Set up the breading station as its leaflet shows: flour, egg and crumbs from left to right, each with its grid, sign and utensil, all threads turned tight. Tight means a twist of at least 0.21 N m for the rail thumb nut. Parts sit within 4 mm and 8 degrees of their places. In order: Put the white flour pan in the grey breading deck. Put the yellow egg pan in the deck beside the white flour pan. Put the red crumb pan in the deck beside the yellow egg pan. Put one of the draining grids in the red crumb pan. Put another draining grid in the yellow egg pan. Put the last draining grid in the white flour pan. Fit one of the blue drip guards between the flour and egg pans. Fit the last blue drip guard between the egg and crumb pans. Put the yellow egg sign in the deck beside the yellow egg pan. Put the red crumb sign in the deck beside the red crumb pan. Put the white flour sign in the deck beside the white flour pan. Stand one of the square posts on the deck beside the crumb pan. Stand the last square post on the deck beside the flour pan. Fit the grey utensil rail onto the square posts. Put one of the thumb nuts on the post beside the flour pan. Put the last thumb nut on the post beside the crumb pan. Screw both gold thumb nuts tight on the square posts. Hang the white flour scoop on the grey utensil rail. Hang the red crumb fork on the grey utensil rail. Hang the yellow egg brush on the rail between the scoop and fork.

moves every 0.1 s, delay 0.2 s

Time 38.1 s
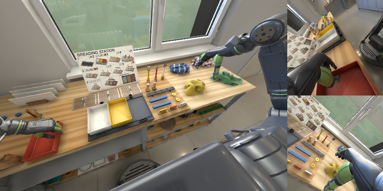C549 R580568355500600500467500594096t515488623i521606624m504606625r487607622l472604602e620570287 L383632300500600499412500452011t515472624i515434625m506457574r490460566l478460559e368565221

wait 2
Lt500496500i500504500
hold
Lt500496500i500504500
Lt500497500i500504500
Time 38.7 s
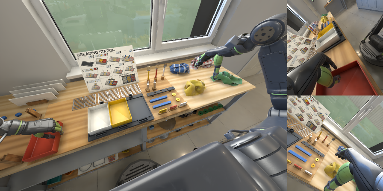C549 R580568355500600500467500594096t515488623i521606624m504606625r487607622l472604602e620570287 L383633300500600499412500452010t515471624i515435625m506457574r490460566l478460559e368565221

Lt500497500i500504500
Lt500497500i500504500
Lt500497500i501505500
Lt500497500i501505500
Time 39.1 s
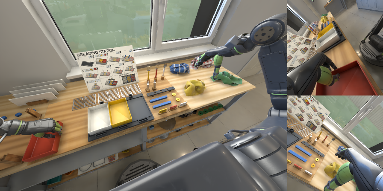C549 R580568355500600500467500594096t515488623i521606624m504606625r487607622l472604602e620570287 L383633300500600500412500452002t515466624i516441625m506457574r490460566l478460559e368565221

Lt500496500i501505500
Lt500498499i500504498
Lt501487495i502514494m500500498r500500498l501500499
Lt503474487i505526485m500500497r500500497l501500497
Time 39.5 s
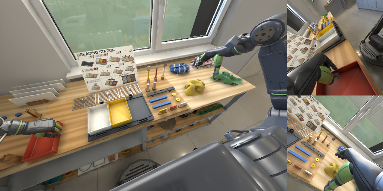C549 R580568355500600500467500594096t515488623i521606624m504606625r487607622l472604602e620570287 L383633300500600500412500452000t515462624i517445626m506457574r490460566l478460559e368565221

Lt505466481i507532480m500500497r500500497
Lm500500497r500500497l501500498
L500494500m500500497r500500497l500500498
L500485500m500500497r500500497l500500498
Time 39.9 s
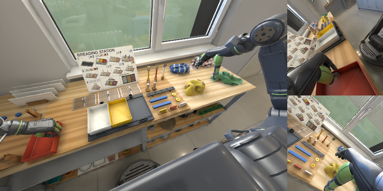C549 R580568355500600500467500594096t515488623i521606624m504606625r487607622l472604602e620570287 L383633300500600499412500452000t515460623i517448624m506456571r490460563l479460557e368565221

L500476499m500500497r500500497l500500498
L501469498
L501466498500500501500m500500497r500499498l500499498
L500467499
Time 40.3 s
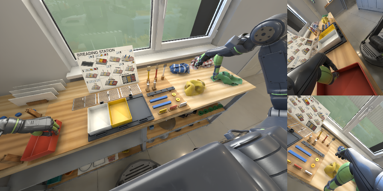C549 R580568355500600500467500594096t515488623i521606624m504606625r487607622l472604602e620570287 L383627301500600500412500452000t515460623i517449624m506456568r490460559l479460554e368563220

L500477499m500500497r499499498l500499498
L500489499
hold
Lm500499499r500498499l500499499
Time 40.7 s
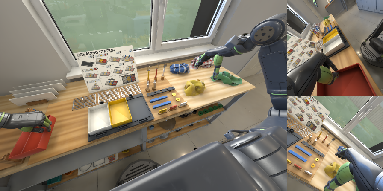C549 R580568355500600500467500594096t515488623i521606624m504606625r487607622l472604602e620570287 L383615301500600500412500452000t514460623i517449624m506456565r490459557l478459552e367560218

hold
L504496501
L511491504
L522489508499499501500e499495508
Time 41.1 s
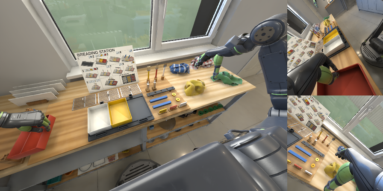C549 R580568355500600500467500594096t515488623i521606624m504606625r487607622l472604602e620570287 L383614300500600500412500452000t514460623i517449624m506455563r490458556l478458551e367560218

L534491513499499502500
L543494518
L551497521500499502500
L554498522499499502500t507467481
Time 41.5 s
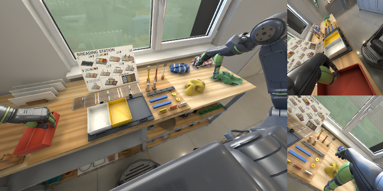C549 R580567355500600500467500594096t515488623i521606624m504606625r487607622l472604602e621569287 L392611304499600499413498451000t514460623i517449624m506455563r490457556l478458551e367558221

L556498522499499502500
L555498522500499502500
L555499522500499502500
L555499522500499502500e516501546
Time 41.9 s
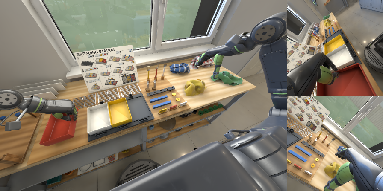C549 R580567355500600500467500594096t515488623i521606624m504606625r487607622l472604602e620569287 L415610314496600498413495450000t515460623i517449624m506455563r490457556l478458551e369561235

L555498522500500502500e519499546
L555497522500500502500e524498548
L555499522499499502500e528498548
L554498522
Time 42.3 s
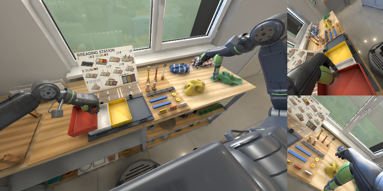C549 R580568355500600500467500594096t515488623i521606624m504606625r487607622l472604602e620570287 L440611323493600497414493450000t515460623i517449624m506455563r490457556l478458551e376562254

L554498521500499502500
L555497522500499502500
L554498522
L554498522500499501500
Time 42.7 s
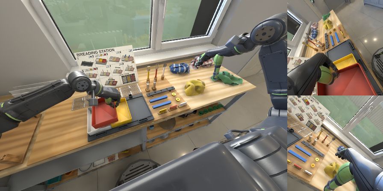C549 R580567354500600500467500594096t515488623i521606624m504606625r487607622l472604602e620570286 L464610333491599495415490449000t515460623i517449624m506455563r490457556l478458551e390562275

L553498522500499502500e552494532
L550499520500499502500e552493527
L545501518e548497520
L534504513500500501500e539501513
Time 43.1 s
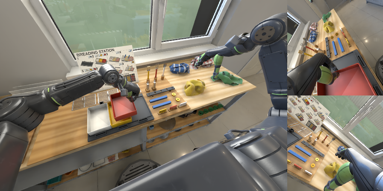C549 R580568354500600500467500594096t515488623i521606624m504606625r487607622l472604602e620570286 L488610343488599494416487448000t515460623i517449624m506455563r490457556l478458551e411561290

L520505508t507466481i506530482e526503507
L510506504e513503502
L505504502
L503502500
